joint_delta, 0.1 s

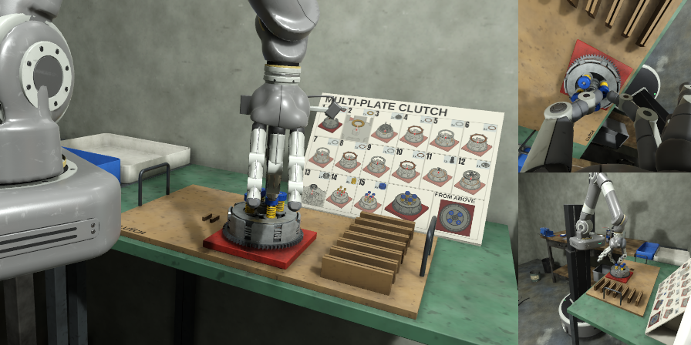R joints -31 16 -33 125 1 48 110, 480 9 135, 0 0 -100, -68 -73 0, 6, tips 0 -16 176, 30 123 158, 0 14 178, -30 124 158. Torso joints 782. Camera -69 -545 360, 66 71 -25, 74 -66 7

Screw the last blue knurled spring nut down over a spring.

R549494554499477496267501t500500500i500501499m500500500r500501499
